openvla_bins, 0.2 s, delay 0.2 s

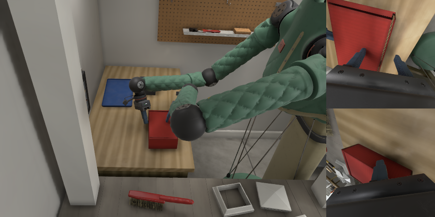R -96 72 1398, 21 96 21, -48 -9 87, 0. L 66 72 1400, -32 75 57, 94 22 24, 81. Base. Camera 1771, 6 -78 -62

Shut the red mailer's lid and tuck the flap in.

125 111 123 128 128 128 0 128 116 117 128 128 128 187 128 128 128
